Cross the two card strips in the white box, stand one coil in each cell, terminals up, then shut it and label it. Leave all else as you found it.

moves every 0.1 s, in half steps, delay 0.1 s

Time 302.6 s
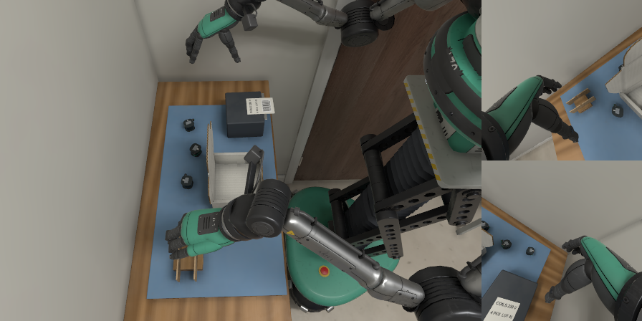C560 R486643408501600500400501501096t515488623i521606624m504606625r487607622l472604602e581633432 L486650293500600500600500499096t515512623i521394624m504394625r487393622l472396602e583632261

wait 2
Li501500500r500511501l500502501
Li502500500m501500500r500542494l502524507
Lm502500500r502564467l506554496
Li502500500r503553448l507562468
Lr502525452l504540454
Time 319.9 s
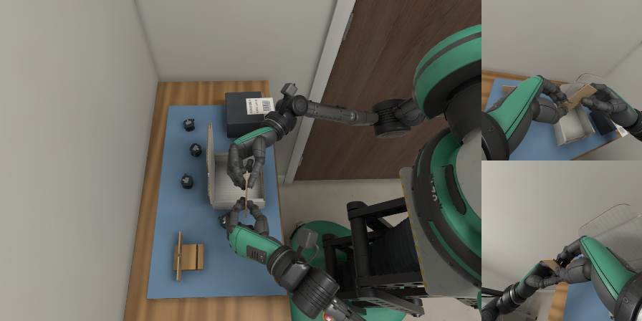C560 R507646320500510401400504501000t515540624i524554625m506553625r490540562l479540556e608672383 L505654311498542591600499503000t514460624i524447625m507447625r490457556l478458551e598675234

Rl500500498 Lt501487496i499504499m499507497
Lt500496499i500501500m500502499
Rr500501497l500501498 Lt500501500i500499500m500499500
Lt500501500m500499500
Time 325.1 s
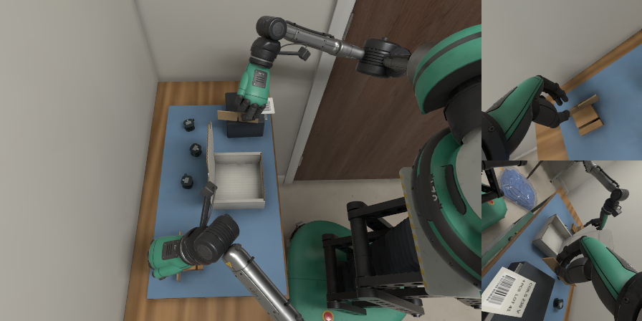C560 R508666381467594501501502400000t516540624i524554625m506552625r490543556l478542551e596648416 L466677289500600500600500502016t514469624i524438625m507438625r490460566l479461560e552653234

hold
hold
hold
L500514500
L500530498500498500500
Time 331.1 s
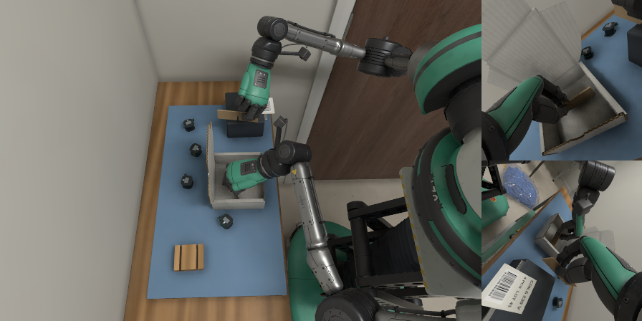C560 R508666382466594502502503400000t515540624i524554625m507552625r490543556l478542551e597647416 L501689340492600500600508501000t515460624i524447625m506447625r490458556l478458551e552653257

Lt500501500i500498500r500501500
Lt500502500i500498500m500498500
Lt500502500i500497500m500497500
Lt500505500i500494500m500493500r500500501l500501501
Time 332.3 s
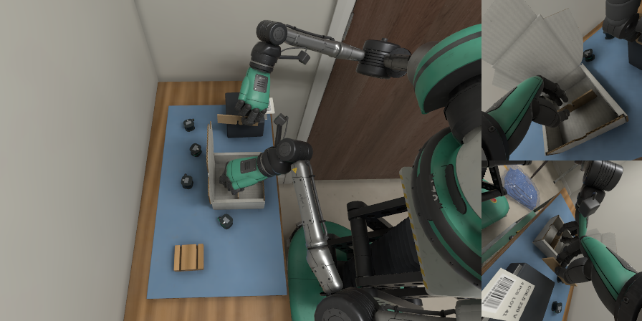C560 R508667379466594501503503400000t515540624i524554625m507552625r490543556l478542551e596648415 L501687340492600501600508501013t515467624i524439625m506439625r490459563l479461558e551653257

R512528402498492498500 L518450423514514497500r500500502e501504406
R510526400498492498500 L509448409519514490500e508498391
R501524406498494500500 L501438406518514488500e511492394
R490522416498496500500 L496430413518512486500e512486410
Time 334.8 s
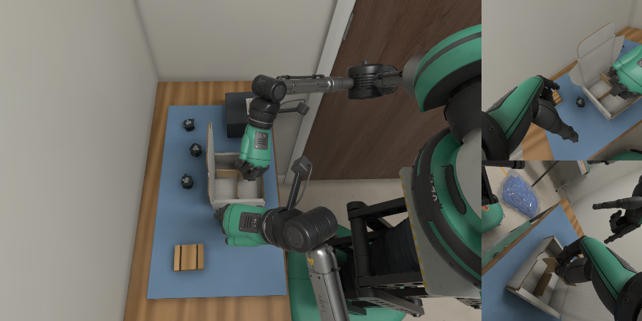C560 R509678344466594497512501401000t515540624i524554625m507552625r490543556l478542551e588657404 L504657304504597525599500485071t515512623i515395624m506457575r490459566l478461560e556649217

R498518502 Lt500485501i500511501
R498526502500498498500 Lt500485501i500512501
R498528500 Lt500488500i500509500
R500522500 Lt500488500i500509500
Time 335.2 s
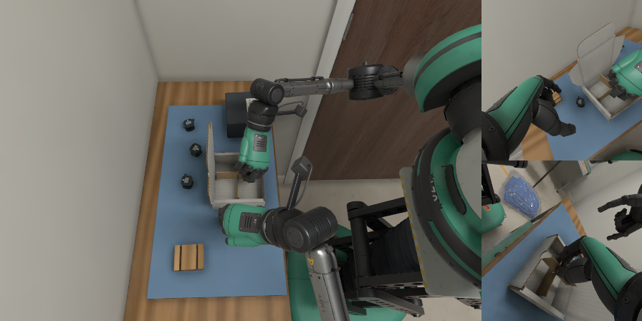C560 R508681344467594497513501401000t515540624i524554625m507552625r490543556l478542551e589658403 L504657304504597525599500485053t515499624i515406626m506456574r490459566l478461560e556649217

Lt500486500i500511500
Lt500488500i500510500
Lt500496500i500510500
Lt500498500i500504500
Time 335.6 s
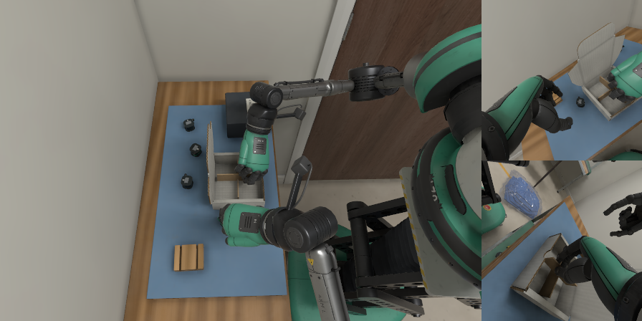C560 R508684344467594497513501401000t515540624i524554625m507552625r490543556l478542551e590658403 L504657304504597525599500485030t515483624i515419626m506456574r490459566l478461560e556649217

Lt500499500i500505500
Lt500498500i500503500
R500498498 Lt501497499i501506499l500500499
Lt500499500i500502500
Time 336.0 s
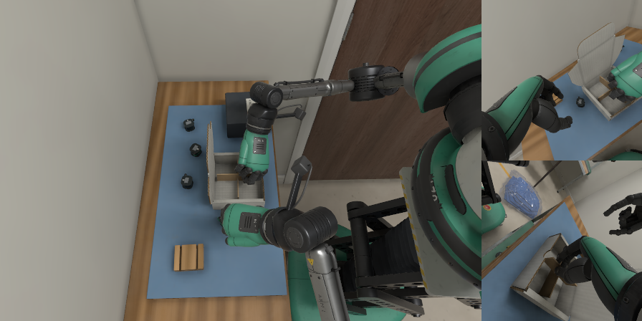C560 R508684344467594497513501401000t515540624i524554625m507552625r490543556l478542551e590658403 L504657304504597525599500485026t515482624i515424626m506457574r490459566l478461560e556649217

Ll501500500
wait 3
R500504500
R500508500
R500510500
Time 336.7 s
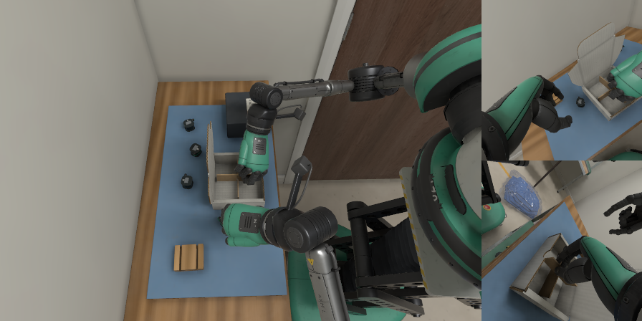C560 R508684344467594497513501401000t515540624i524554625m507552625r490543556l478542551e590658403 L504657304504597525599500485025t515481624i515426626m506457574r490459566l479461560e556649217

R500510500
R502510500
R502510500
R500510500
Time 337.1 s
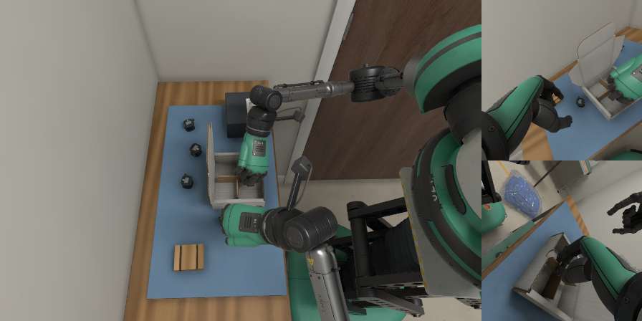C560 R508686344467594497513501401000t515540624i524554625m507552625r490543556l478542551e590659403 L504657304504597525599500485025t515481624i515426626m506457574r490459566l479461560e556649217

R500512502
R500512500
R500510500
hold
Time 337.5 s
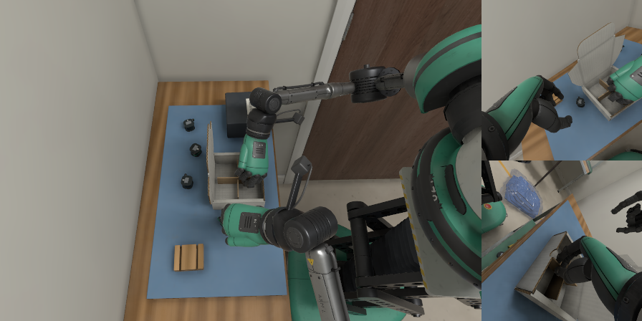C560 R508689344467594497513501401000t515540624i524554625m507552625r490543556l478542551e591659403 L504657304504597525599500485025t515481624i515426626m506457574r490459566l479461560e556649217

hold
Rt501512496i499495498m499492496
Rt500504499i500498500m499497499
Rt500499500i500501500m500501500
Rt500499500i500502500
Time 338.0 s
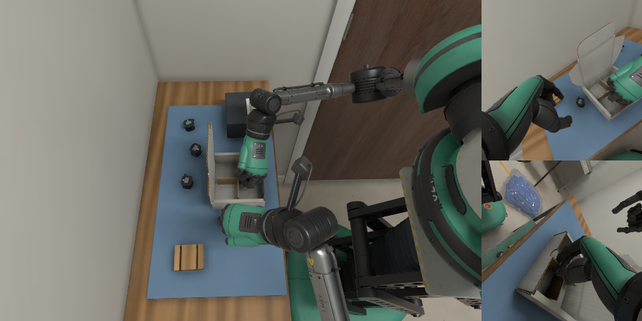C560 R508689344467594497513501401000t516539625i524554625m507552625r490543556l478542551e591659403 L504657304504597525599500485025t515481624i515426626m506457574r490459566l479461560e556649217

Rt500498500i500502500m500502500
R500502500t500498500i500503500m500503500
Rt500495500i500506500m500508500r500499501l500499501
Ri500505500r500499502l500499504
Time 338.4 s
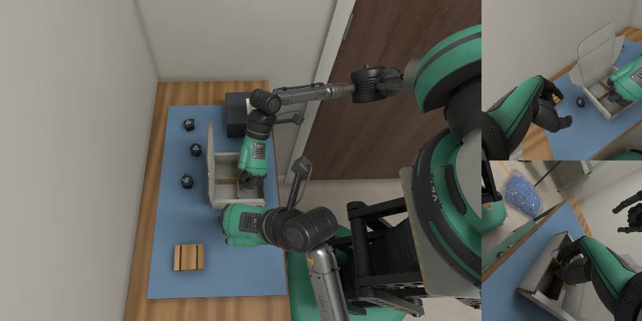C560 R508689344467594497513501401004t515537625i524557625m507555625r490543556l478542551e591659403 L504657304504597525599500485025t515481624i515426626m506457574r490459566l479461560e556649217

Rr500498506l500499503
Rr500499504l501499506
R500494500i499500500r501497504l501499504
R500476500r500498504l501499504
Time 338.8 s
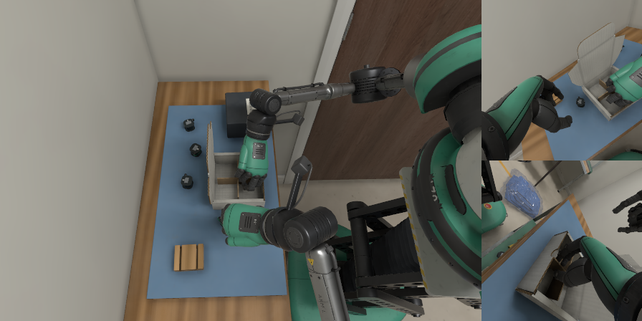C560 R508689344467594497513501401014t515533625i524561625m507562625r490541561l478540556e591659402 L504657304504597525599500485025t515481624i515426626m506457574r490459566l479461560e556649217

R500456502t500498500i500502500m499502500
R501436506500506498500t500492500i500507500m499507500r500500502
R498428511499512496500i500508500m500507500r500501501
R496440521496520491500r500501501e487490505
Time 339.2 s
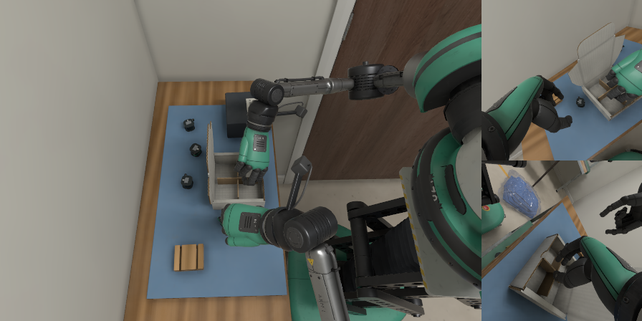C560 R508679345468595497510501401021t515529625i524565625m506565625r490539564l478539559e589658404 L504657304504597525599500485025t515481624i515426626m506457574r490459566l479461560e556649217

R493460530495528487500r500501501e496494503
R492478534495532487500t500499500m500501500r500501501e503496506
R492488536495534487500
R492494536495534487500r500500501
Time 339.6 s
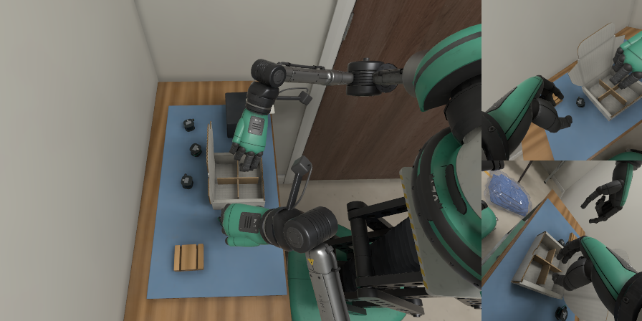C560 R507672350474597500493498400029t515525625i524569625m507569625r490540565l479539559e588656405 L504657304504597525599500485025t515481624i515426626m506457574r490459566l479461560e556649217

R491492536495534487500
R490492534495534487500
R492494534495534485500
R492494536497534484500
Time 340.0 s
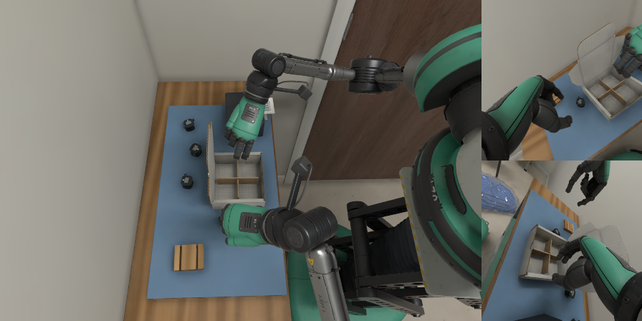C560 R506670358486599502466497406030t515525625i524569625m506569625r490540566l479539559e590655407 L504657304504597525599500485025t515481624i515426626m506457574r490459566l479461560e556649217

R492494536497532486500
R492494534496530489500
R493494530496528489500
R496496521498522490500
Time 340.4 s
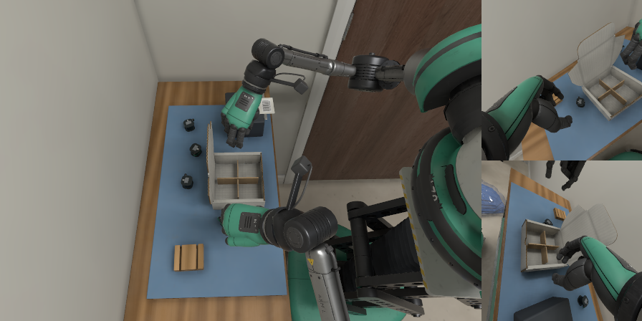C560 R505669366496600501446498416030t515525625i524569625m506569625r490540566l479539559e590654408 L504657304504597525599500485025t515481624i515426626m506457574r490459566l479461560e556649217

R497496515499514494500
R500498508500508498500
hold
hold
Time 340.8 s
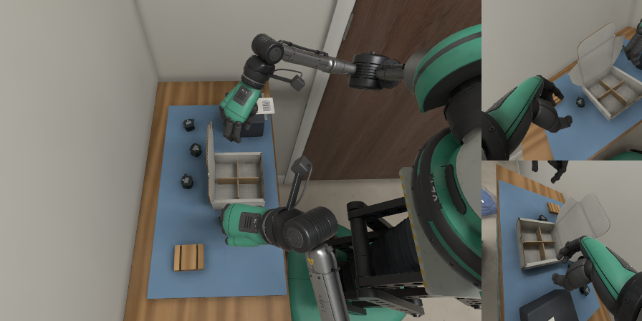C560 R504669368500600500438500422030t515525625i524569625m506569625r490540566l479539559e590653409 L504657304504597525599500485025t515481624i515426626m506457574r490459566l479461560e556649217

hold
Rt500498500i500502501m500499500
Rt500491501i499511502m499492496
Rt499478502i496523502m499478478
Rt500470500i496530499m499478462
Rt500472497i495524497m499486459
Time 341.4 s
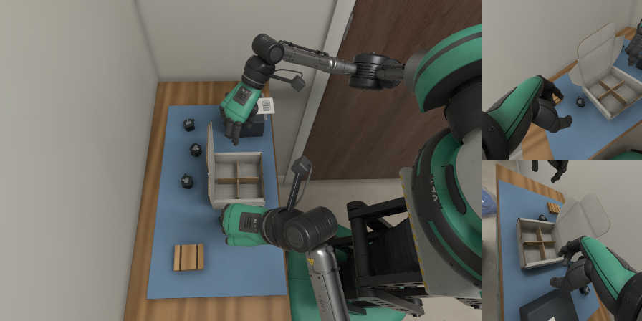C560 R504669368500600500438500422044t515510627i522586628m507554612r490540566l479539559e591653409 L504657304504597525599500485025t515481624i515426626m506457574r490459566l479461560e556649217

Ri496515496m500494474
Ri495506498m501498486
Rm501498494
hold
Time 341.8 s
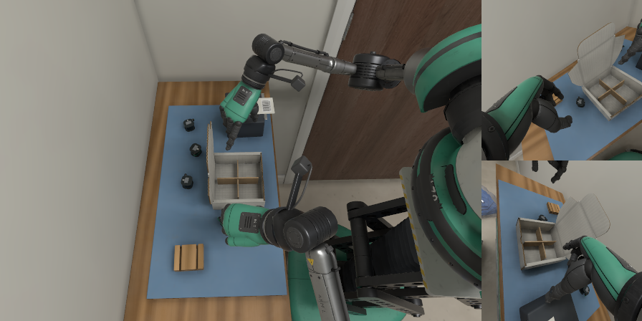C560 R504669368500600500438500422071t515489623i517605624m506544577r490540566l479539559e591653409 L504657304504597525599500485025t515481624i515426626m506457574r490459566l479461560e556649217

R496502513498498498500t500505501i499496501
R490506534493494497500t500511501i500491501m500500499
R477508563489488496500t500513501i500488501
R465508586484486493500t500513500
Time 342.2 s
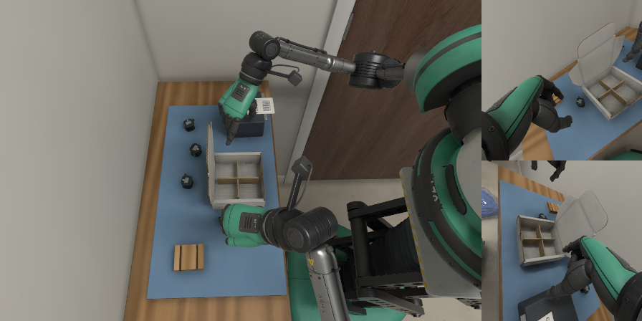C560 R503669371501600498439499421063t515493624i515598626m506543575r490540566l479539559e590653409 L504657304504597525599500485025t515481624i515426626m506457574r490459566l479461560e556649217

R446502579482488493500t500512500
R423490547481492495500t500512500i500495499
R412486498485494495500t500513500i500491499
R417490450489498496500i500490500
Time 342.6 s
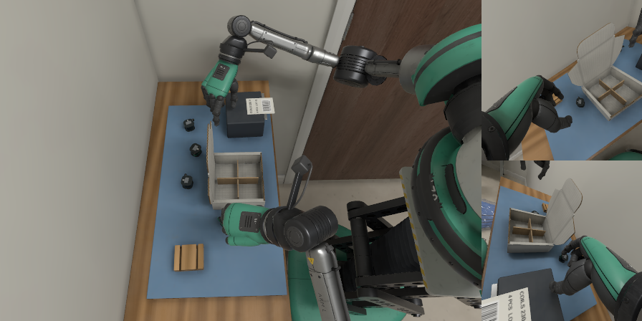C560 R491669385506599484446490416040t515510624i515588626m506543574r490540566l479539559e579648408 L504657305504597525599500485025t515481624i515426626m506457574r490459566l479461560e556649217

R429502416493498497500t500503500i500490500
R441512401493496497500t500502500i500495500
R449518400493494497500t500497500i500499500
R455526399491494498500t500504499i500495499m500500499r500500499
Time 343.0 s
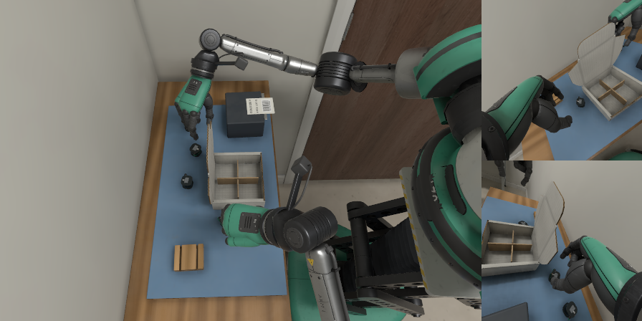C560 R477670369510597478448486415029t515517624i515577626m506543574r490540566l479539559e563644398 L504657304504597525599500485025t515481624i515426626m506457574r490459566l479461560e556649217

R459532402493494497500t500501500i500498500m500501500r500501500
R463536409493494497500t500504500i500496500
R472536428495494497500t501509499i501491499m500500498r500500498l500500498
R483534452496496499500t500499500i500501500m500500501r500499500l500500501
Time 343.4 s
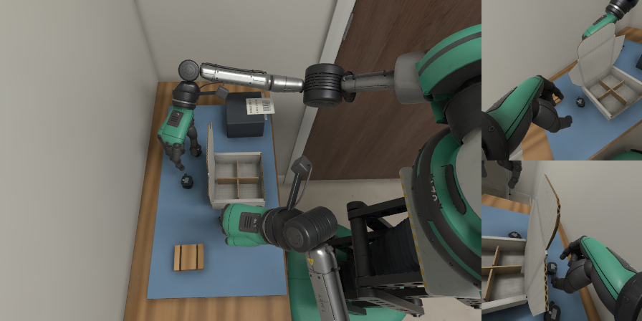C560 R469676351514596474452484414026t515518624i515575625m506544574r490541566l479539559e554642385 L504657304504597525599500485025t515481624i515426626m506457574r490459566l479461560e556649218

R492524477t500498500m500500501
R497510493r500500501
R500502498
hold
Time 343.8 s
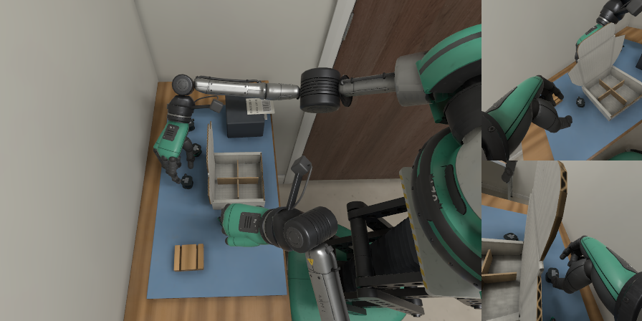C560 R467681344515595473453482413026t515519624i515575625m506544574r490540566l478539560e551641380 L504657304504597525599500485025t515481624i515426626m506457574r490459566l479461560e556649217

hold
R500514500
R500530502
R502542500
R500542500
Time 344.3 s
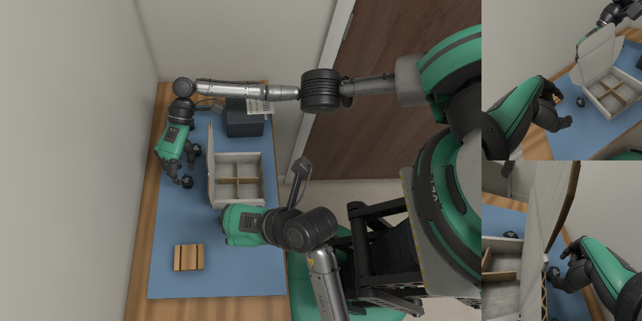C560 R467684344515595473453482413026t515519624i515576625m506544575r490540566l478539560e551641379 L504657304504597525599500485025t515481624i515426626m506457574r490459566l479461560e556649217

R500536500
R500526500
R502514500
hold
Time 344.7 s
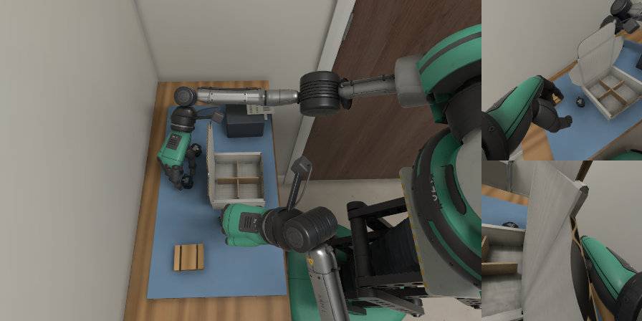C560 R467692344515595473453482413026t515519624i515576625m506544575r490540566l478539560e550641377 L504657304504597525599500485025t515481624i515426626m506457574r490459566l479461560e556649217

hold
Rt500503500i500498500
R500500500t500505500i500495500
hold
Rt500504500i500495500
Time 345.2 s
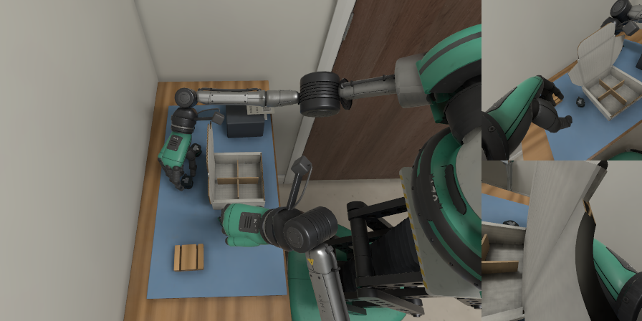C560 R467693344515595473453482413023t515521624i515574625m506544575r490540566l478539560e550642377 L504657304504597525599500485025t515481624i515426626m506457574r490459566l479461560e556649217

Rt500504500i500495500
hold
Rt500503500i500495500
Rt500503500i500495500
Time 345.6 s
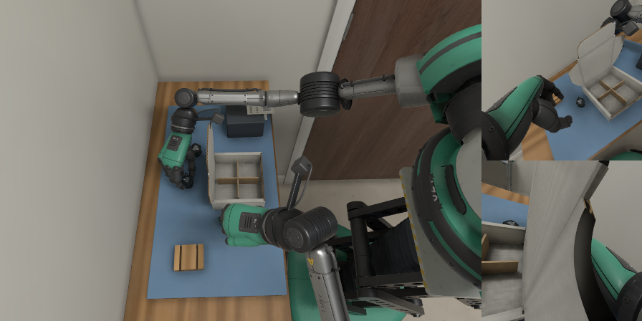C560 R467693344515595473453482413016t515526624i515569626m506544575r490540566l478539560e550641377 L504657304504597525599500485025t515481624i515426626m506457574r490459566l479461560e556649217

Rt500504500i499500500
Rt500503499i500496499m500500499l501500499
Rt500507498i501492498m500500497r500500498l501500498
Rt501510497i502488496r500500497l501500497
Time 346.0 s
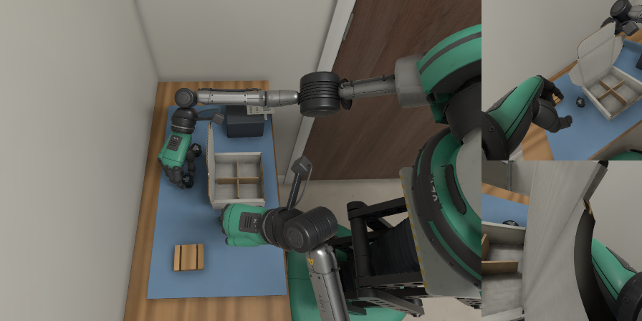C560 R467693344515595473453482413014t515527624i515568626m506544574r490540566l479539560e550641377 L504657304504597525599500485025t515481624i515426626m506457574r490459566l479461560e556649217

Ri501490497m500500497
Rt501511498i501490498m500500497r500500497l501500497
Ri501491498m500500497r500500497
Rm500500497l500500498
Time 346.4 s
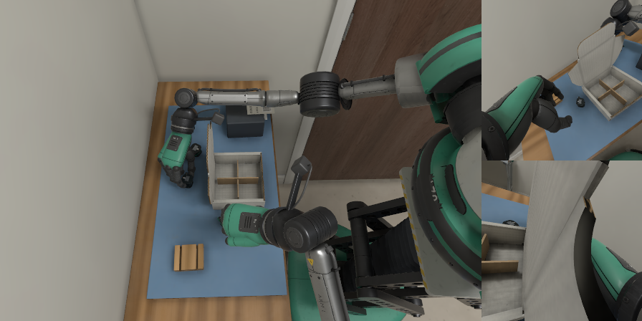C560 R467693344515595473453482413011t515528624i515564625m506544571r490540563l479539557e550641377 L504657304504597525599500485025t515481624i515426626m506457574r490459566l479461560e556649217

Rm500500497r500500497l500500498
R500494500
R501474504t500510497m500500497r500501497l500501498
R502450510502502500500
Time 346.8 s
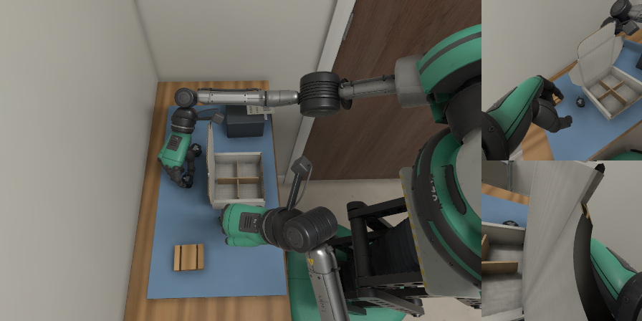C560 R467692344515595473453482413011t515529624i515564625m506544567r491540559l479539554e550641377 L504657304504597525599500485025t515481624i515426626m506457574r490459566l479461560e556649217

R506424523502504498500m500500497l500501498
R511408535502504498500
R517400546499506496500m500501498r499501499
R520402553499508496500
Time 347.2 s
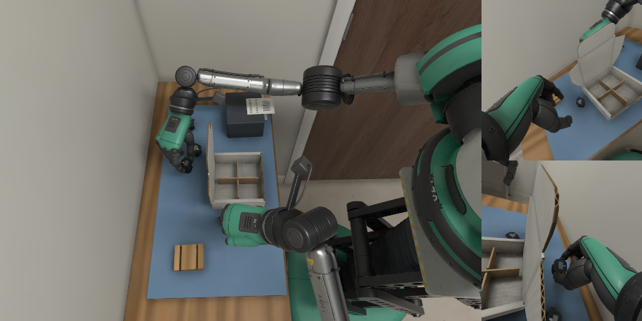C560 R468676350515595474451484414011t515529624i515564625m507544564r491541557l479541552e552642382 L504657304504597525599500485025t515481624i515426626m506457574r490459566l479461560e556649217

R526406560499510496500l500501499
R532410561499510496500r500501499
R542414561497512496500
R553422555496514499500
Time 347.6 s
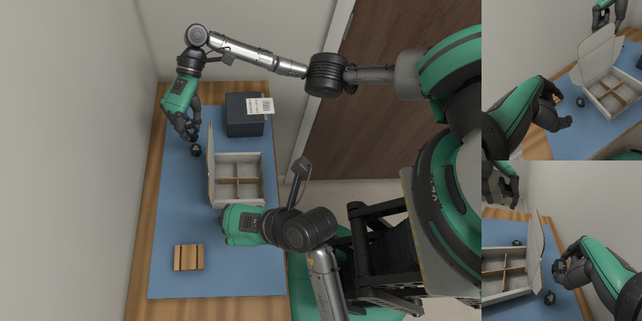C560 R474657362515595472444485418011t515529624i515564625m507545563r490542556l478541551e556640391 L504657304504597525599500485025t515481624i515426626m506457574r490459566l479461560e556649217

R574444539494516501500
R592470513493516503500
R594508478493514503500
R582538448494510503500
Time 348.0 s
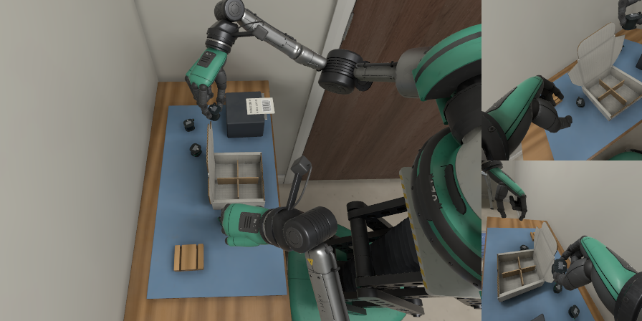C560 R487647368510594468436481425011t515529624i515564625m507545563r490542556l478542551e568646401 L504657304504597525599500485025t515481624i515426626m506457574r490459566l479461560e556649217

R566560427498506500500
R552566421502504500500
R542570419504502499500
R536570420504502499500
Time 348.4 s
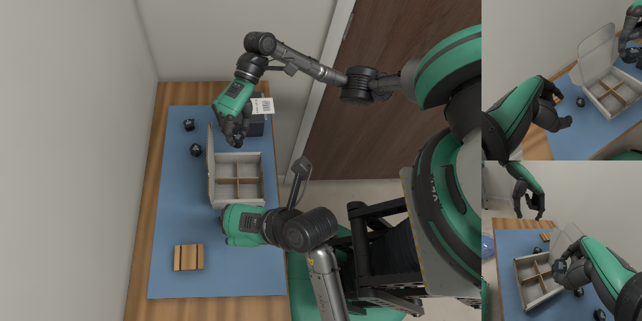C560 R502659353507594467432480430011t515529624i515564625m507545563r490542556l478542551e584658400 L504657304504597525599500485025t515481624i515426626m506457574r490459566l479461560e556649217

R533570425504502499500
R528564434504500499500
R519552450504500499500
R510538468
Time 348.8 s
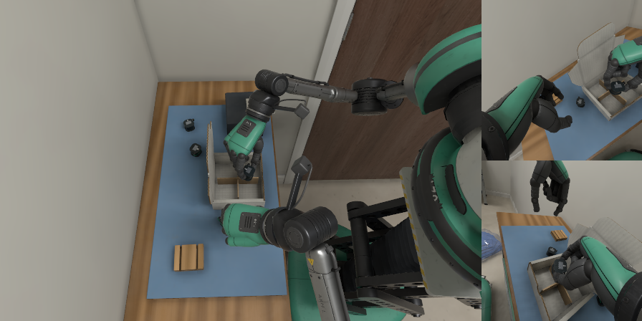C560 R508671340507595469431482430011t515529624i515564625m507545563r490542556l478542551e592664396 L504657304504597525599500485025t515481624i515426626m506457574r490459566l479461560e556649217

R506520487
R501506496
hold
hold
R500520502
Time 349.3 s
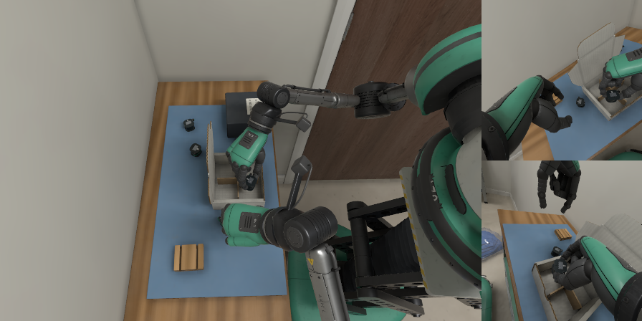C560 R510677336507595470431483429011t515529624i515564625m507545563r490542556l478542551e594666394 L504657304504597525599500485025t515481624i515426626m506457574r490459566l479461560e556649217

R502540502
R502554502
R500554500
R500546500
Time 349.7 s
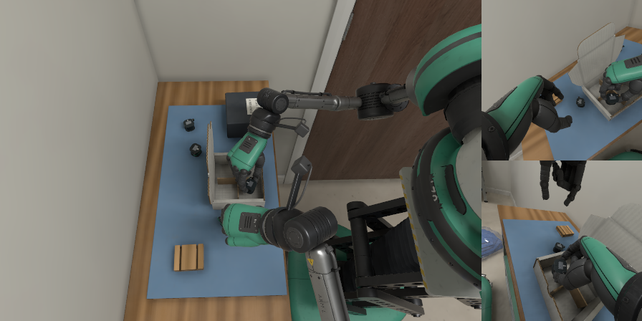C560 R510682336507595470431483429011t515529624i515564625m507545563r490542556l478542551e597667393 L504657304504597525599500485025t515481624i515426626m506457574r490459566l479461560e556649217

R498532500
R498516500
R500506500
Rt502510497r500501500
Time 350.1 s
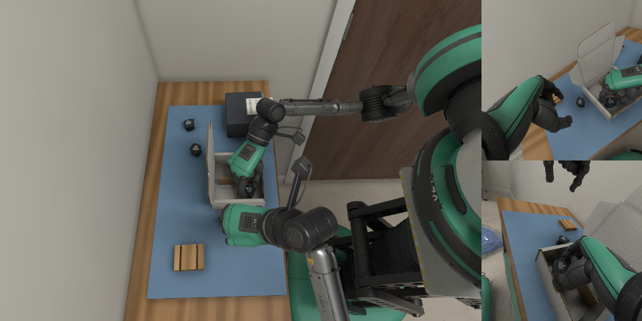C560 R510691336507595470431483429011t515529624i515564625m507545563r490542556l478542551e599668392 L504657304504597525599500485025t515481624i515426626m506457574r490459566l479461560e556649217

hold
Rt501508498i501493498
Rt500503500i500498500
Rt499500500i500501500r500499500
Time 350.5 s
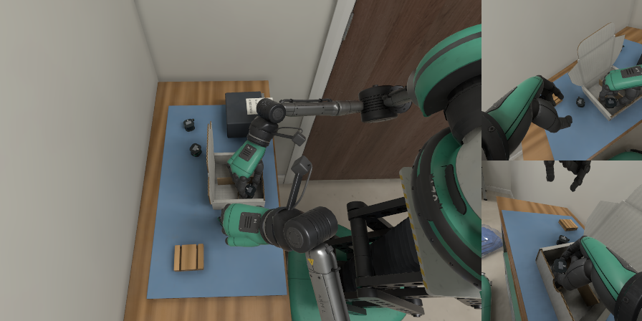C560 R510691336507595470431483429011t516529624i515564625m507545563r490543556l478542551e599668392 L504657304504597525599500485025t515481624i515426626m506457574r490459566l479461560e556649217

Rt499499500i500501500
Rt499498500i500502500
Rt500498500i500502500
Rt500494500i500506500m500499502r500500501l500499501
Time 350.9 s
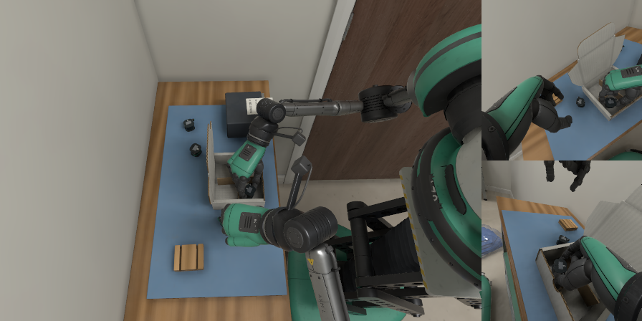C560 R510691336507595470431483429014t515527624i515566625m507545563r490542556l478542551e599668392 L504657304504597525599500485025t515481624i515426626m506457574r490459566l479461560e556649217

Rt500494500i500506500m500499505r500498503l501497503
Ri500505500m500498507r500499506l500498505
Rt500498500i500502500m500499507
R500496500m500500506r500500503l500500502 L500500500t500499500
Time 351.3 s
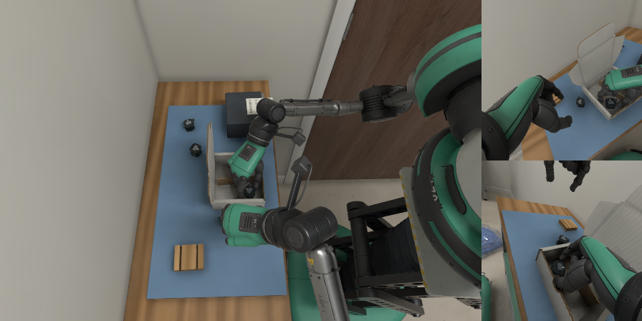C560 R510691336507595470431483429023t515521624i515573625m507544567r490540559l479539554e599668392 L504657304504597525599500485025t515481624i515426626m506457574r490459566l479461560e556649217

R500478500r500500502l501500502 L496506503502492500500
R500458500t501501500m500500503r500500504l501500504 L495512507504484501500
R500440502t501505499i501495499m500500501r500500503l500500503 L492518512506476501500
R501432506500502500500t501502500i500499500r500500503l500500502 L490522514507470503500
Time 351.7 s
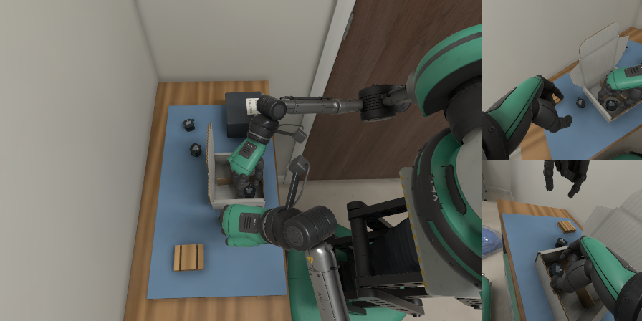C560 R510687336507595470431483429023t515520624i515573625m507544573r490540563l479539557e598667393 L503658305502596527600500491024t515480624i515426626m506457574r490459566l479461560e557650218

R497428529502510498500t500503500i500496500r500500501 L487524517507466503500
R495430552503518493500t500498501i500502501e489486518 L487526517509464502500
R492440575503526493500t500499500i500501500 L487528517509464502500
R490456587504532491500 L487528517509464502500
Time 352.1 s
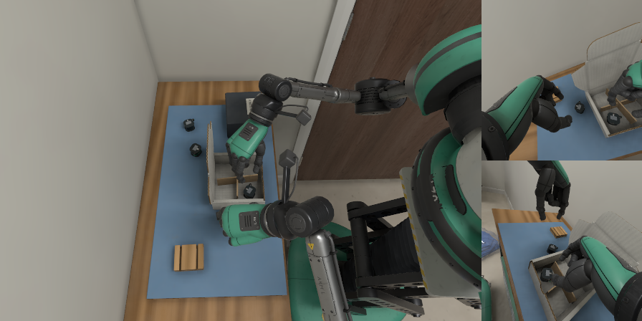C560 R509672342506595471426485434019t515523624i515570625m507543574r490540566l479539559e595664397 L501663308495595531599501514024t515480624i515426626m506457574r490459566l479461560e557654224

R489468596504534491500 L487526517507464503500
R488470598504534491500 L487526519507464503500
R488470598504534491500 L487528519507464503500
R489468596504534491500 L487530517509466502500e501512538
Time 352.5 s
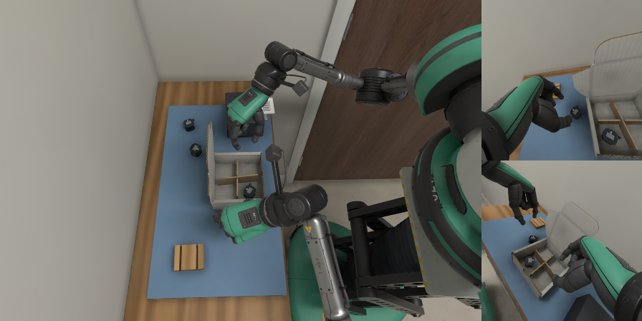C560 R507665358505596472414490450021t515522624i516572625m507543574r490540566l479539559e596660403 L498668311486593533594501535024t515480624i515426626m506457574r490459566l479461560e559658232

R490472587504530491500 L486534515507468503500
R490476577505526493500 L488536514506472501500
R493480560505522495500 L494536511504480501500
R496486542503516495500 L497534507502488502500
